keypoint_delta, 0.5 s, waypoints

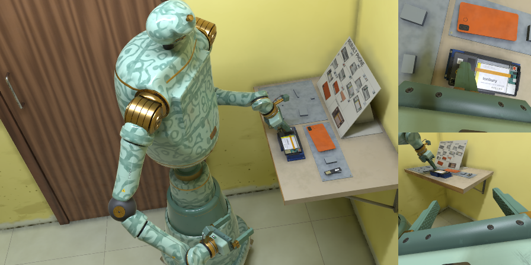R -49 1374 992, 76 7 65, 64 -24 -73, 110. L 188 1413 1501, 53 85 5, 8 0 -100, 0. Base. Camera 2285, -9 68 73, 99 14 0

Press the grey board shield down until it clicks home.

R500500500 L499512500 B500500500
